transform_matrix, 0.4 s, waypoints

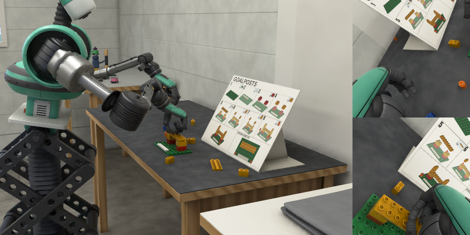R 468 3 55, 1 -1 -100, 97 23 0, 0, tips 17 40 107, 19 52 108, 6 43 74, -10 40 66, -22 39 60. L 469 271 124, 0 0 -100, -90 43 0, 39, tips 15 -20 124, 24 -74 126, 6 -74 125, -10 -40 66, -21 -39 59. Base. Camera 227 -1587 499, 15 96 -23, 99 -15 0
right matrix: -0.232 0.973 0.006 0.468 0.973 0.232 -0.007 0.003 -0.008 0.005 -1.000 0.055; gripper: 0.000; thumb: 0.017 0.040 0.107; index: 0.019 0.052 0.108; middle: 0.006 0.043 0.074; ring: -0.010 0.040 0.066; little: -0.022 0.039 0.060
left matrix: -0.426 -0.905 -0.004 0.469 -0.905 0.426 0.001 0.271 0.001 0.005 -1.000 0.124; gripper: 0.039; thumb: 0.015 -0.020 0.124; index: 0.024 -0.074 0.126; middle: 0.006 -0.074 0.125; ring: -0.010 -0.040 0.066; little: -0.021 -0.039 0.059
base: 0.000 0.000 0.000

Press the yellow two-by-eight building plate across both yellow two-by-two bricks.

right matrix: -0.228 0.974 -0.002 0.469 0.974 0.228 -0.012 0.003 -0.011 -0.004 -1.000 0.045; thumb: 0.018 0.042 0.105; index: 0.020 0.048 0.106; middle: 0.006 0.043 0.071; ring: -0.010 0.041 0.063; little: -0.021 0.039 0.057
left index: 0.024 -0.074 0.125
